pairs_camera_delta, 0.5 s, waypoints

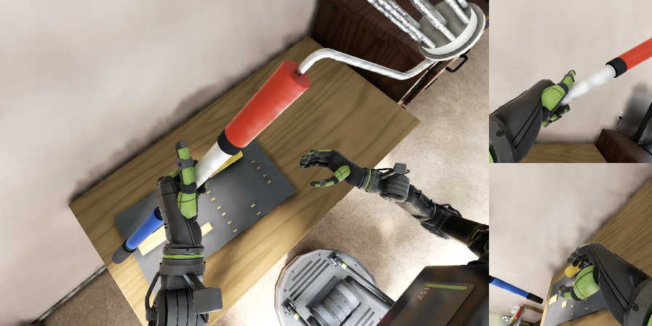R 176 24 695, -95 29 -10, -31 -85 42, 52, tips 15 13 124, 21 81 126, 4 80 125, -12 81 121, -28 83 109. L -52 -6 421, 53 -70 48, 70 68 23, 0, tips 63 -97 78, 21 -32 67, 5 -31 57, -11 -29 51, -28 -39 66. Base. Camera 1668, 0 -38 -92

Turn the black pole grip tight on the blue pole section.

R: position x=-60 y=+63 z=-4 rotation rx=+0.0 ry=+0.1 rz=+0.1 thumb thumb_x=+0 thumb_y=-1 thumb_z=+0 middle middle_x=+0 middle_y=+0 middle_z=+0 ring ring_x=+0 ring_y=+0 ring_z=+0 little little_x=+0 little_y=+0 little_z=+0 | L: position x=-10 y=-18 z=-95 rotation rx=+5.6 ry=+17.6 rz=-2.6 thumb thumb_x=+1 thumb_y=+1 thumb_z=+2 index index_x=+0 index_y=-1 index_z=-4 middle middle_x=+0 middle_y=-4 middle_z=+0 ring ring_x=+0 ring_y=-2 ring_z=-2 little little_x=-1 little_y=-1 little_z=-3 | base forward=+0 left=+0 turn_left=+0.0
